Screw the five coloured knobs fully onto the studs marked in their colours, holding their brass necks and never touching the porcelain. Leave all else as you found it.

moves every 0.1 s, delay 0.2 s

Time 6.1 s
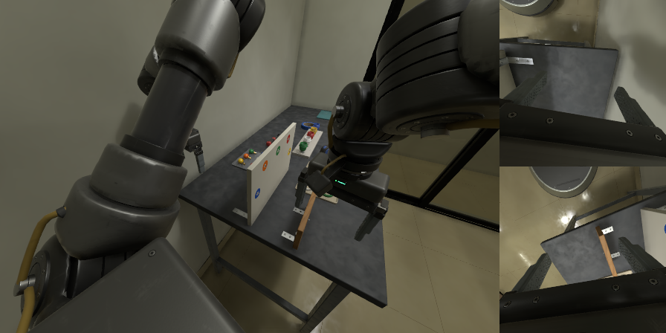C536 R539572303500600500423500564110e565479244 L448587371500600500423500564110e489488330 E540536

hold
R500498500 L500498500
R500494500e500494500 L500494500e500494500
R500488500e500487500 L500488499e500488500
R500482499e500481500 L500482499e500482500
R500477499e500479499 L500477499e500478499
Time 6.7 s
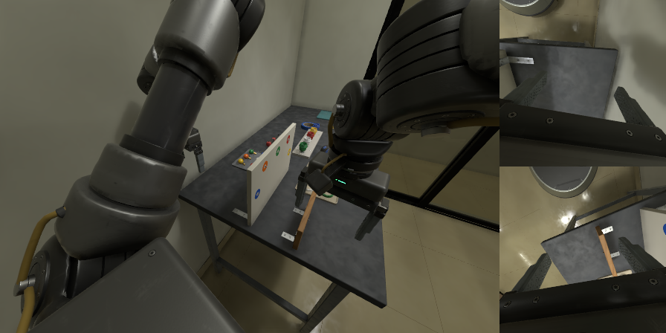C536 R539572303500600500423500564110e565479244 L448586371500600500423500564110e489489330 E540536

R500473500e500477498 L500473500e500476497
R500474500e499477498 L500474500e500477498
R500477500e499478499 L500477500e500478499
R500479500e500479500 L500479500e500479500
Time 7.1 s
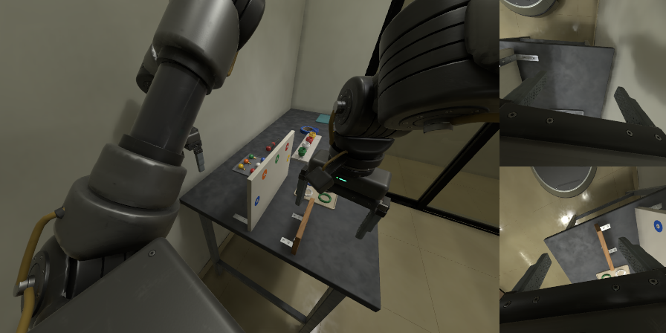C536 R539570303500600500423500564110e565479243 L448585371500600500423500564110e489489329 E540536

R500480500e501479501 L500480500e500479501
R500479499e501478501 L500479500e500478501
R500479499e500478500 L500478500e500478501
R500478500e500478500 L500477500e500478500
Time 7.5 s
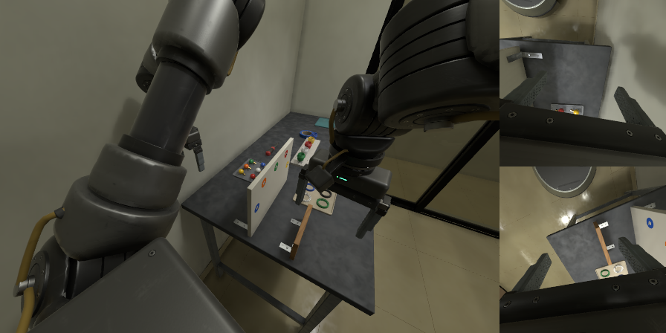C536 R539570303500600500423500564110e565479243 L448585371500600500423500564110e489489329 E540536

R500478500e500478500 L500478500e500478500
R500479500e500478500 L500479500e500478500
R500478500e500478500 L500478499e500478500
R500478500e500478500 L500478499e501478500
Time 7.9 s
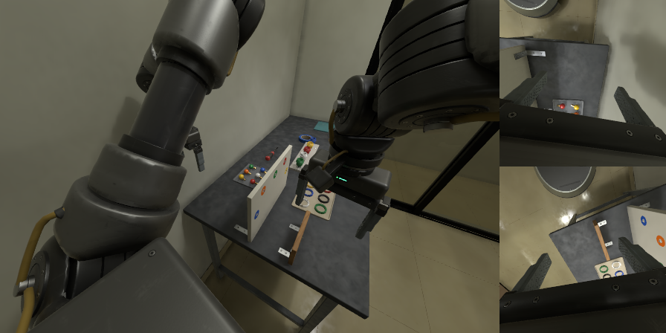C536 R539570303500600500423500564110e565479243 L448585371500600500423500564110e489489329 E540536

R500478499e500478500 L501478500e500478500
R500478499e500478500 L501478500e500478500
R500479500e500478500 L500479500e500479501
R500483500e501480502 L500483500e501481503
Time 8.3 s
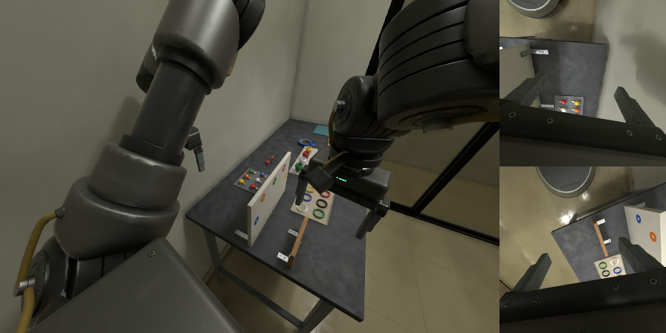C536 R539571303500600500423500564110e565478243 L448585371500600500423500564110e489488329 E540536

R500489500e501485503 L500488500e500486503
R500495500
hold
hold
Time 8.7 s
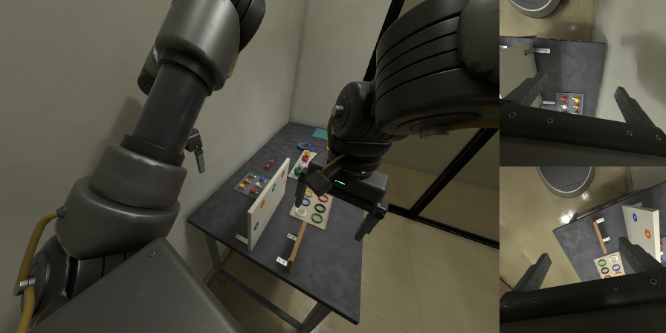C536 R539572303500600500423500564110e565479244 L448587371500600500423500564110e489489330 E540536

hold
hold
hold
B500500498
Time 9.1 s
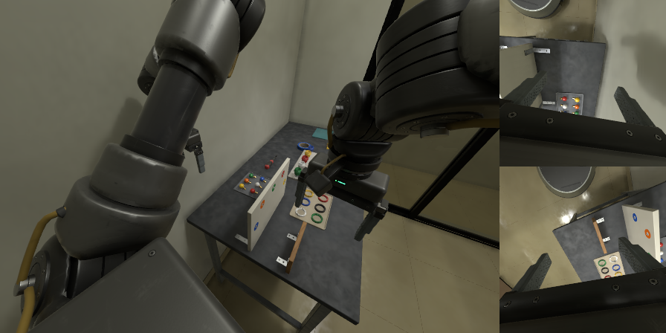C536 R539572303500600500423500564110e565479244 L448587371500600500423500564110e489488330 E540536

B501500494
B501500486
B502500478
R502500499 B503500471
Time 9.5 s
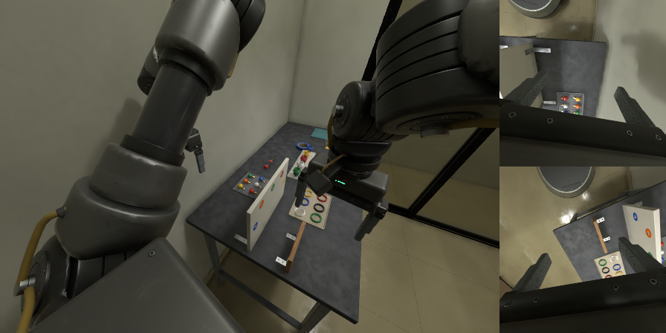C536 R539572303500600500423500564110e565479244 L448587371500600500423500564110e489488330 E540536

B504500465
L502500500 B504500458
B504500451
B505500445
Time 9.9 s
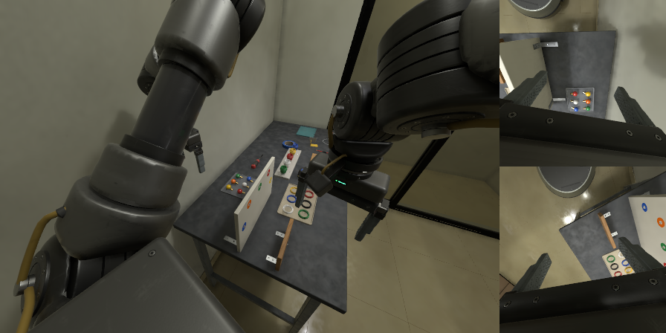C536 R539572303500600500423500564110e565479245 L448587371500600500423500564110e487488330 E540536

L501499499 B506500441
B506500434
R502500500 L502499500 B506500430
B507499427
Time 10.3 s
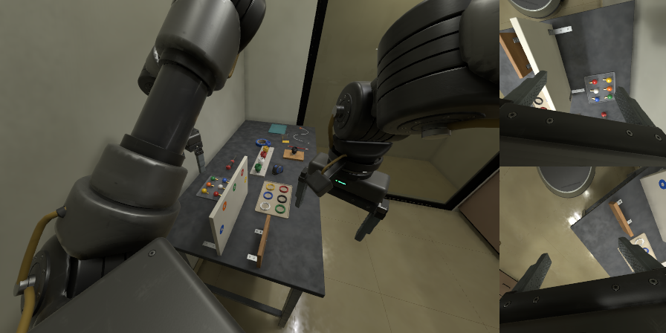C536 R539572303500600500423500564110e565479245 L449587371500600500423500564110e487489330 E540536

B508499423
B508499421
B508499418
B508499415
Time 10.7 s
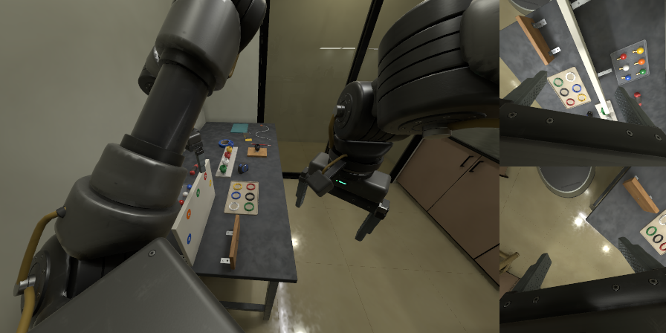C536 R539572303500600500423500564110e564479245 L449587371500600500423500564110e486488329 E540536

L501499499 B508499415
B508499415
B508499414
B508499416
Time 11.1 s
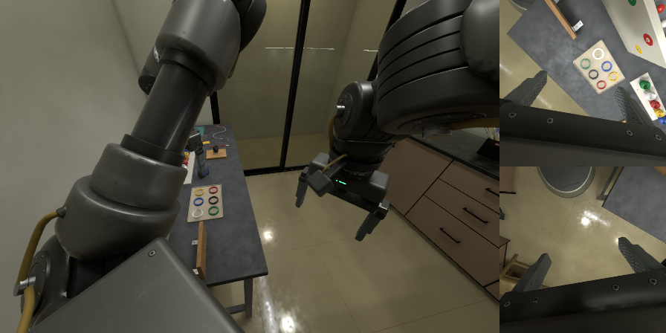C536 R539572303500600500423500564110e564479246 L449587371500600500423500564110e486488329 E540536

B508499418
B508499420
B508499422
B507499424
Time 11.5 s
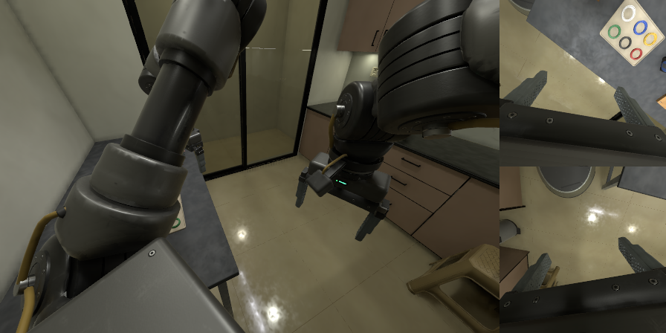C536 R539572303500600500423500564110e564479245 L449587371500600500423500564110e486488329 E540536

B506499430
B506499434
B506499438
L499500500 B505499444
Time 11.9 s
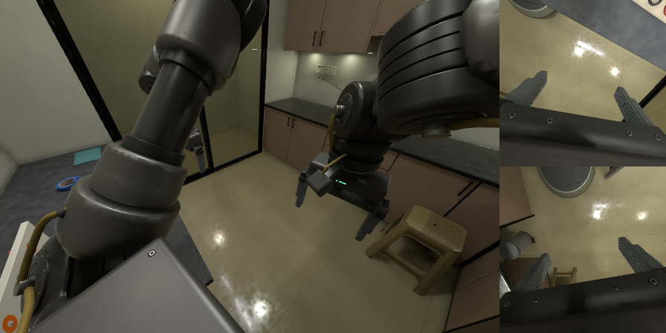C536 R539572303500600500423500564110e564479245 L449586371500600500423500564110e486488329 E540536

L499500500 B505500449
B504500455
L499500499 B503500462
B503500469
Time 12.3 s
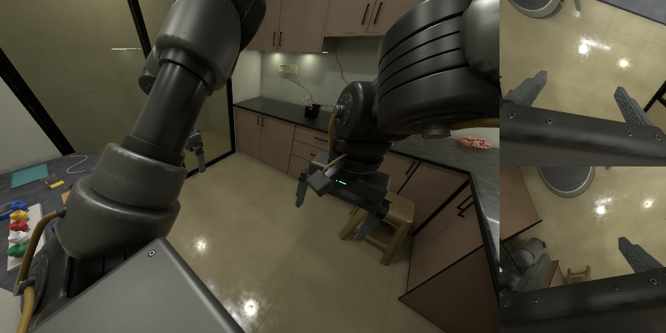C536 R539572303500600500423500564110e565479245 L449587371500600500423500564110e487488329 E540536

B503500476
R499500500 L499500500 B501500484
L498500500 B500500491
R498499500 B502500498
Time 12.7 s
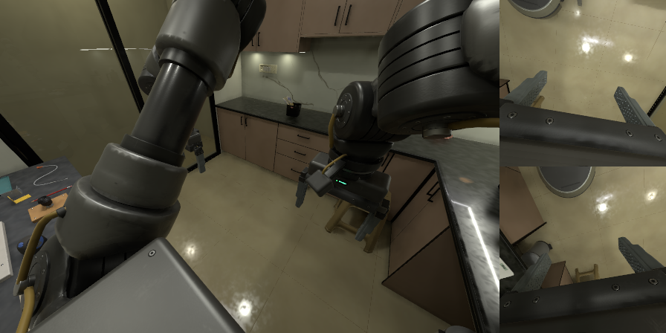C536 R539572303500600500423500564110e565479244 L449587371500600500423500564110e489489330 E540536

B507500508
B514500520
B522500532
R501502503 L501502503 B530501542
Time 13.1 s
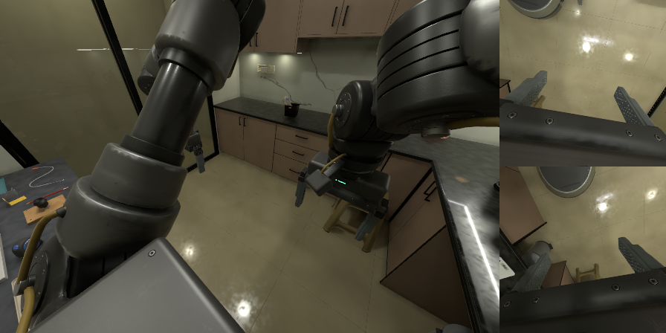C536 R539572303500600500423500564110e565479244 L448586371500600500423500564110e490489330 E540536

B538502553
L499501502 B544502561
R499500503 B549503565
L499500500 B554504573
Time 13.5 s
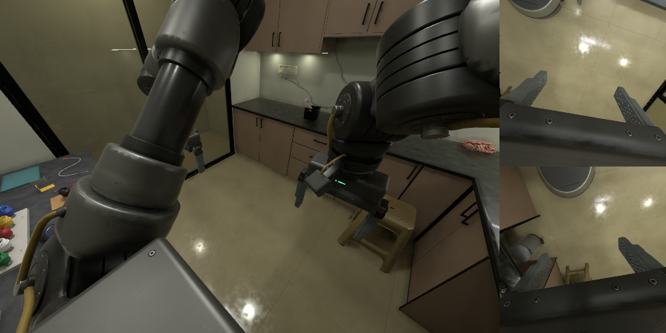C536 R539572303500600500423500564110e564479241 L448586371500600500423500564110e490489329 E540536

L499500500 B557504578
B559504579
B561505582
L499501501 B561505582
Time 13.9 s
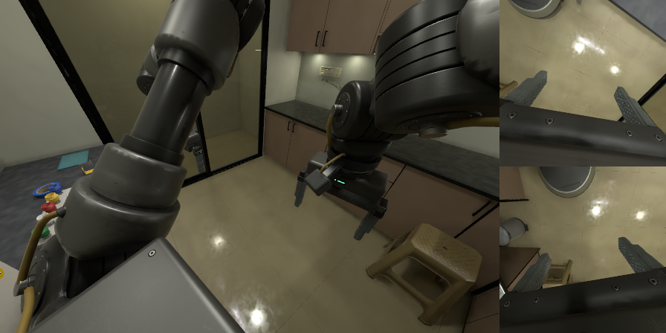C536 R539572303500600500423500564110e563479240 L448586371500600500423500564110e490488328 E540536

B561505580
B559505577
R499500500 B555504572
B552504567
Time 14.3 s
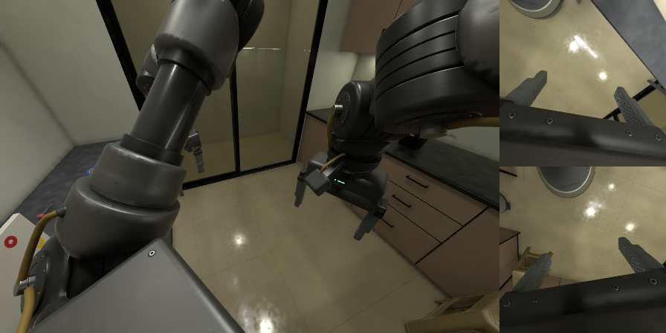C536 R539572303500600500423500564110e563479240 L448587371500600500423500564110e490488328 E540536

B545503559
B540503552
R499499498 L500499498 B533502542
B526502533
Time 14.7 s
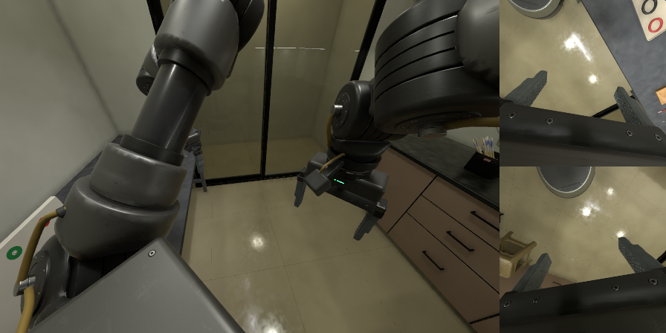C536 R538572303500600500423500564110e563479240 L447587371500600500423500564110e489488328 E540536

B518501522
R500499497 L500499498 B510501511
R501499497 L501498498
hold
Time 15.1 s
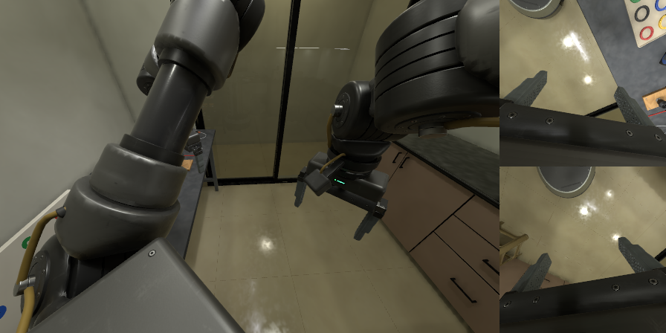C536 R539572303500600500423500564110e564479243 L448587371500600500423500564110e489488329 E540536

hold
R499500499
L500501502
hold
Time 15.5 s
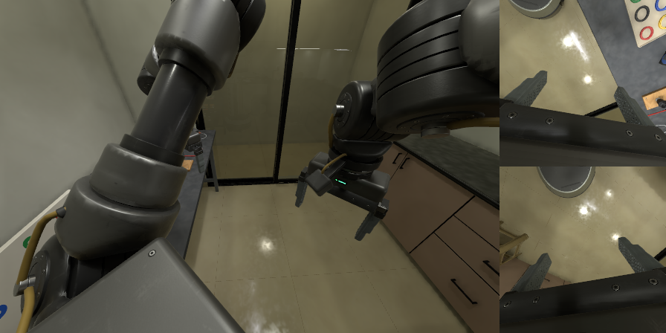C536 R539572303500600500423500564110e565479244 L448586371500600500423500564110e489488330 E540536

hold
hold
hold
hold
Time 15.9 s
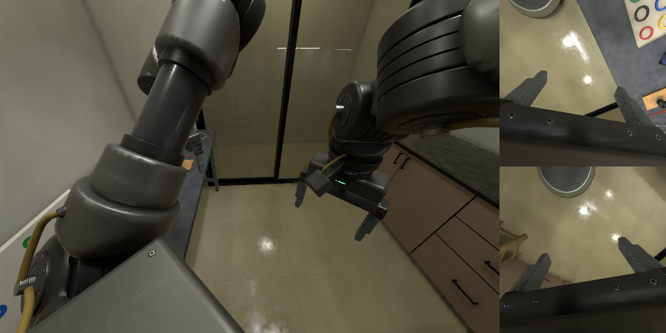C536 R539572303500600500423500564110e565479244 L448587371500600500423500564110e489488330 E540536

hold
hold
hold
hold
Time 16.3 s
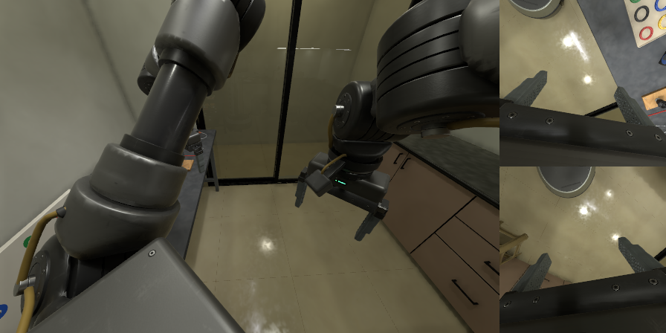C536 R539572303500600500423500564110e565478244 L448587371500600500423500564110e489488330 E540536

hold
R508503495501511500500 L481492512504502508500
R517506491501523501500 L460483525508505516500
R527509487501533501500 L443474536512507523500
R531511485501539501500 L436469542515508527500
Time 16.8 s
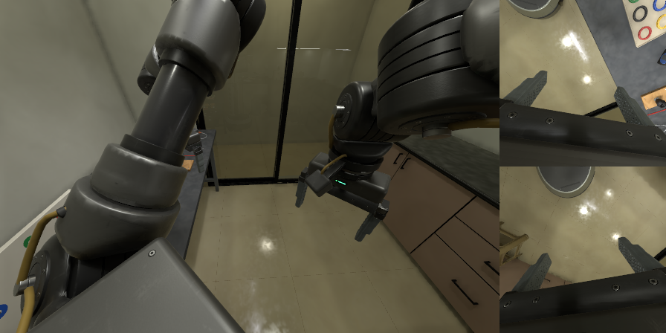C536 R540572302500600501427500568110e567479244 L446586373497600502424496565110e490489330 E540536

R533512484501542501500 L431463546516509530500
R532511484501542502500 L432457546515510532500e508522516
R531511484501542501500e532505487 L443445544512512535500
R532511483501543501500e529505486 L455431542509515538500
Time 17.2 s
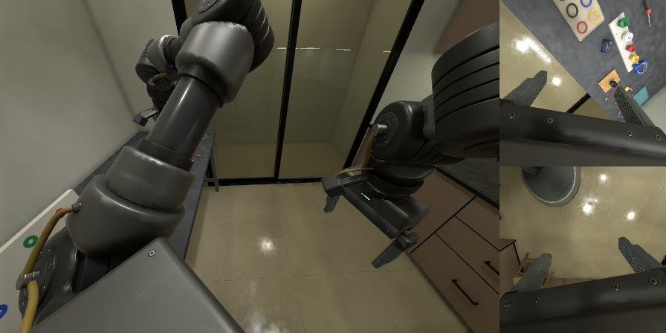C536 R551577297499600502472497596110e580480241 L420573389463590523440459568110e494496335 E540536

R533512482500543501500e529506486 L466422540507516540500
R534512482500542502500e529508486 L473419539506516541500
R534512482499542502500 L488419539504517542500
R532511483499542501500 L506422539501517542500
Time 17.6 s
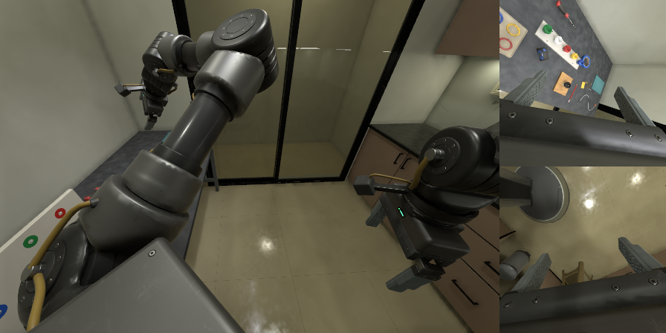C536 R563581291499600504524496597110e594483235 L402552404435564541476432569110e500505339 E540536

R532511483499542501500 L525424539499517543500
R533512483499542501500e523509485 L540427537497517544500
R534512482498542501500e521509485 L551431536496517544500
R534512482498542500500e520509485 L556436535496517543500
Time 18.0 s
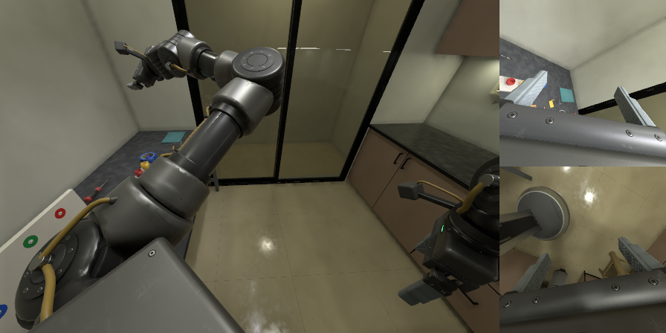C536 R578586283499600504580498560110e606487229 L401516422423514562540435564110e506517343 E540536

R533512482498542500500e521511485 L566453533495516542500
R531512483498541500500e527519485 L576470530493514541500
R525509486498532500500e523518488 L584484528493513539500
R520507490498523500500 L589490526493513539500
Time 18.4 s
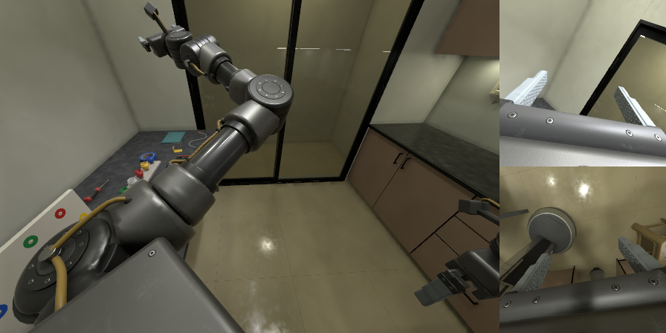C536 R592591275500600502600500503110e614491222 L424491437443477579582477553110e510529345 E540536

R511503495499512500500 L588494524493513538500
L584499523492513537500
L582512519492513536500
L579527514493512535500
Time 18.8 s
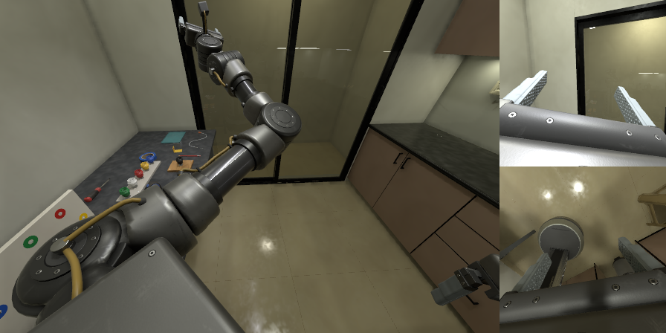C536 R600595271499600500595501468110e621497218 L459486447475464590588530537110e515543344 E540536

L580541509493512534500
L577548506493512533500
L573551504493512532500
L570552504493511531500
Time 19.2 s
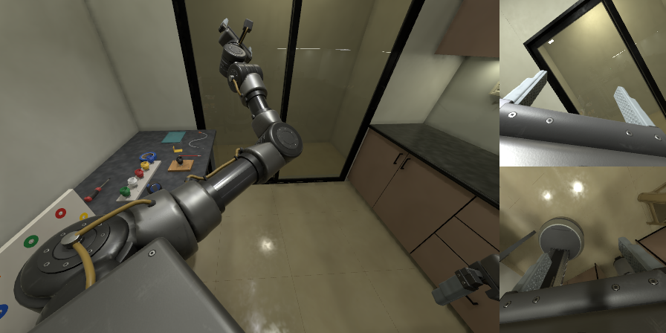C536 R601594271500600500595500467110e622497218 L493496453508470595566573518110e518555343 E540536

L569553503492511531500
L568556501492511532500
L559563495493512531500
L550571489493512530500
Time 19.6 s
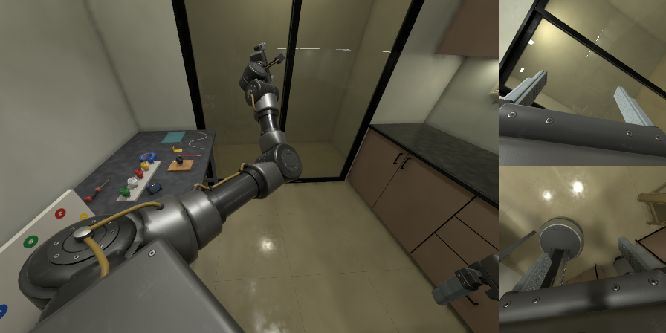C536 R601594271500600500595500468110e622497218 L523517455533489594528596501110e519568341 E540536

L539575485493512528500
L533579482492512528500
L530580480492513528500
L530580479493513528500
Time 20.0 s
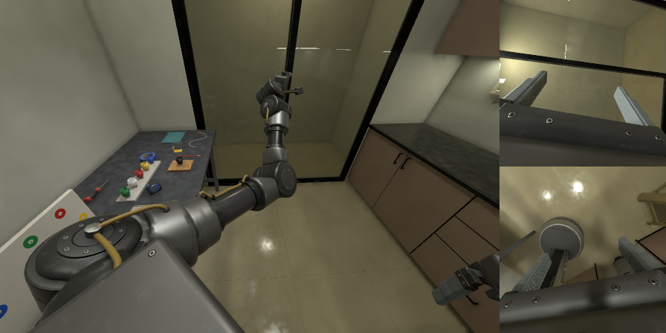C536 R600594271500600500595500468110e621497218 L544545451547516587485598491110e517580340 E540536

L529581480493512528500
L530576479494512528500
L533545477502513526500
L536510475512515523500
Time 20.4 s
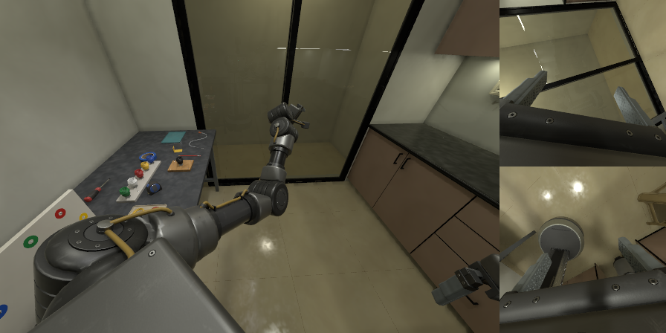C536 R601594271500600500595500468110e621497218 L555575444549540577450586488110e513594337 E540536

L536467475522516517500
L533436477528516511500
L532419478530517507500
L532419478530517506500
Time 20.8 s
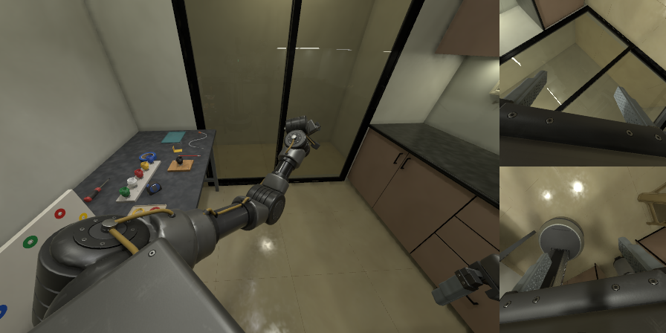C536 R601594271500600500595500468110e621497218 L571586433547549573421560511110e511598336 E540536

L532421477531516506500
L533421473532516507500
L531428461534517508500
L530436448535517509500
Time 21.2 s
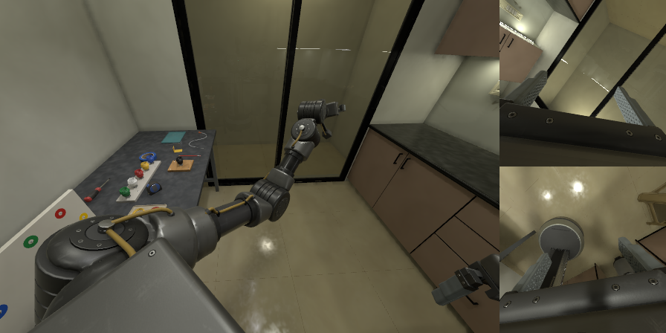C536 R601594271500600500595500468110e621497218 L584553424561522576423538551110e515592336 E540536

L529444438536517510500
L528448433537517510500
L528451429537517511500
L527455428538517511500
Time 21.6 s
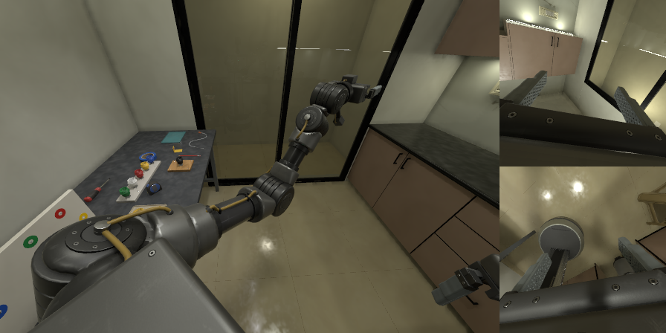C536 R601594271500600500595500468110e621497218 L597526404577496564436495577110e517588337 E540536

L523469426538518512500
L517486424539518513500
L513502423539518515500
L509512425539518515500
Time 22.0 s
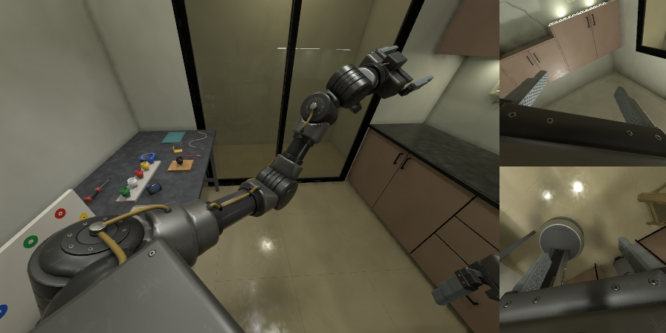C536 R600594271500600500595500468110e621497218 L608509375591482538459445573110e518582338 E540536

L507519427539518516500
L503525430539519516500
L494538440538519518500
L485550451536519520500e484477519
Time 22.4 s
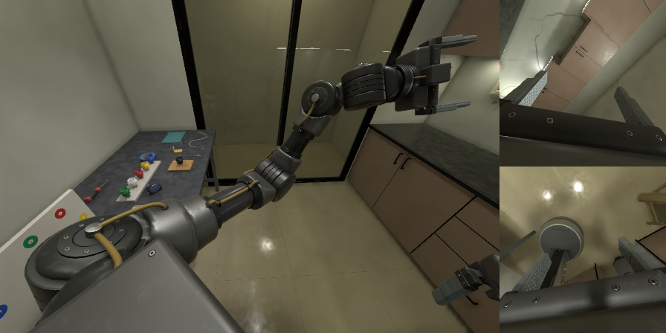C536 R601594271500600500595500468110e621497218 L612512343599490505489407536110e516577341 E540536

L478559461536519521500e473470527
L473565467536519522500e464459531
Re500498502 L464568477534519524500e459452530
L454569487531519525500e457445525
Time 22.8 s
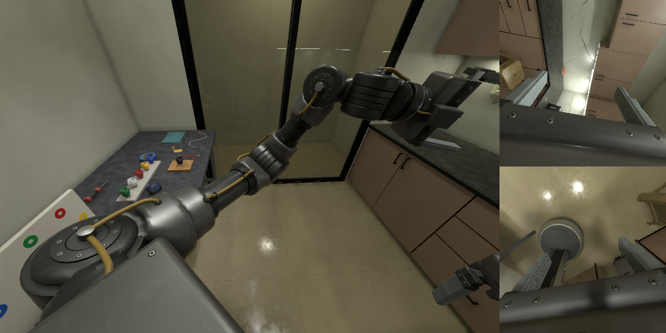C536 R600594271500600500595500468110e621497218 L608531322596520482517403483110e510567349 E540536

L445569500528518527500e454442520
L438567510526518528500e455440513
L432561516524517529500e460441505
L428555519521515529500e468446498
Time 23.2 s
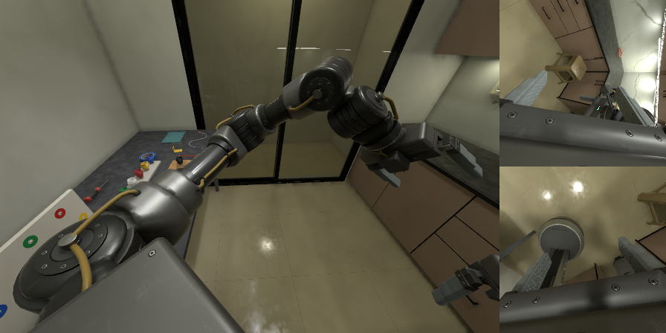C536 R601594271500600500595500468110e621497218 L591559315577560478535431436110e493546360 E540536

L424544522517513528500e470451494
L420534525513511528500e469454492
L417528527510510528500e471457489
L419524526509509527500e478462487
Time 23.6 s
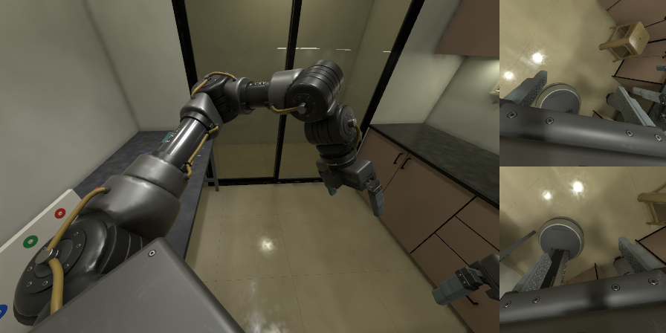C536 R601594271500600500595500468110e621497218 L562582323543589488538470412110e478525360 E540536

L434518520507507522500e486469486
L454512514505504516500e494479489
L476506507503502509500
L492502503
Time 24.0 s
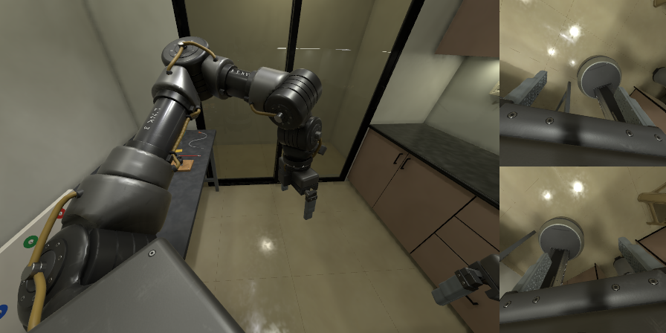C536 R601594271500600500595500468110e622497218 L530593333508600497532495406110e468510356 E540536

hold
hold
hold
hold
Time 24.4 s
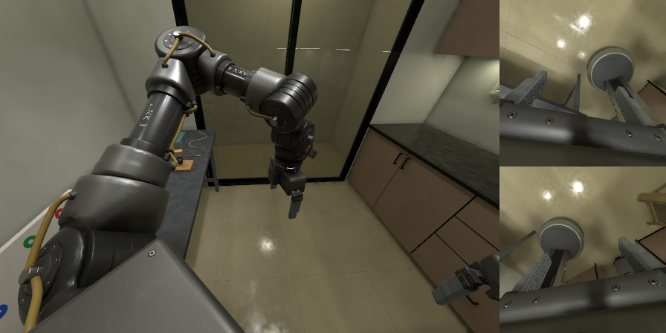C536 R601594271500600500595500468110e621497218 L524594335500600500531500405110e467508354 E540536

B500500500
B502500503
B506500508
B510500513
B515500516
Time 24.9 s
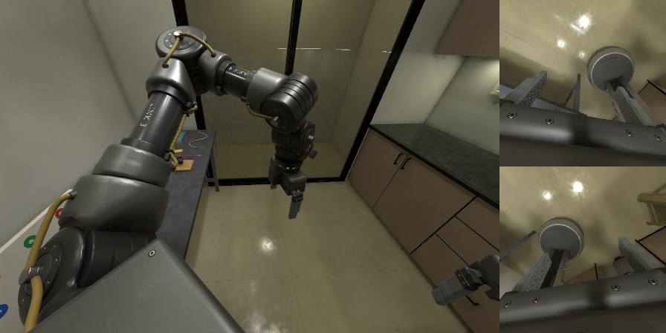C536 R601594271500600500595500468110e621497218 L524594335500600500531500405110e467508355 E540536

B520500521
R500501502 B524500525
L500501501 B527500529
B531500534
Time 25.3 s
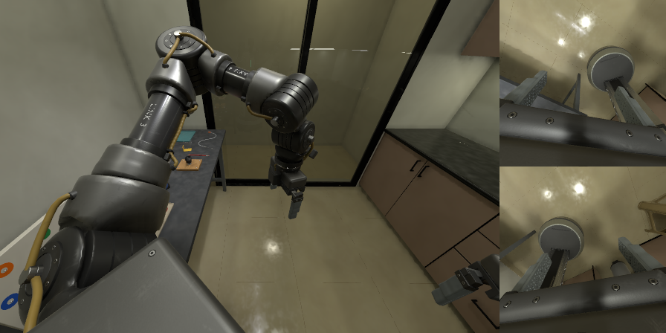C536 R601594271500600500595500468110e622497218 L524594335500600500531500405110e468508355 E540536

B535500539
B539501546
B543501553
B547501557
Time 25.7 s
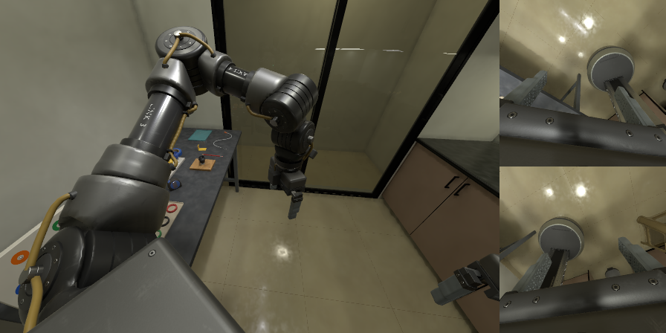C536 R600595271500600500595500468110e621497219 L524594335500600500531500405110e467508355 E540536

L499500502 B549501561
B552502568
R499500501 B554502573
B556503576
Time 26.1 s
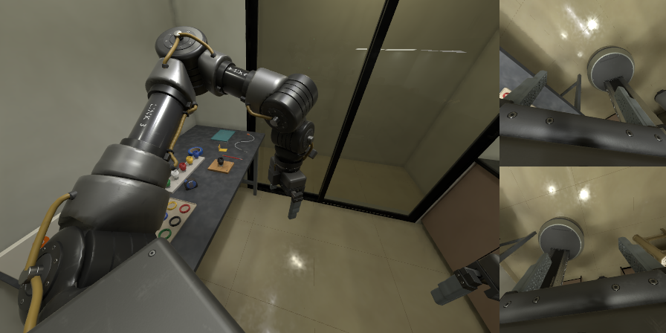C536 R600595271500600500595500468110e621497218 L524594335500600500531500405110e467508355 E540536

B558503580
B560504582
R499499501 B561504585
B562504586
